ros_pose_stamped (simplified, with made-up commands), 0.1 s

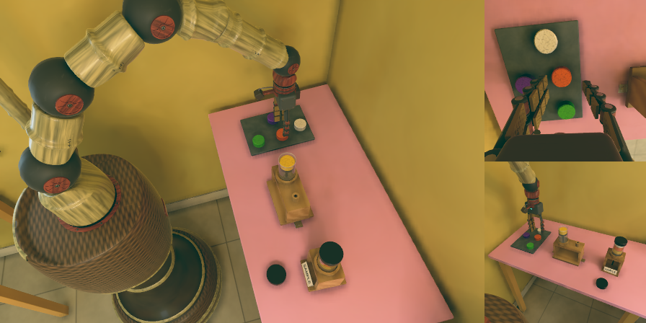R 676 108 93, -2 -1 -100, -16 -99 1, 60. Base. Camera 369 -556 1035, 11 52 -85, 93 -34 -9
pose: {position: {x: 0.6764, y: 0.1077, z: 0.0928}, orientation: {x: 0.997, y: -0.080, z: -0.008, w: 0.006}}
gripper: {position: 0.0602}
base: {forward: 0.0000, left: 0.0000, turn_left: 0.000}

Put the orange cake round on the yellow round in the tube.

pose: {position: {x: 0.6792, y: 0.1124, z: 0.0744}, orientation: {x: 0.997, y: -0.080, z: -0.005, w: 0.003}}
base: {forward: 0.0001, left: 0.0001, turn_left: 0.000}
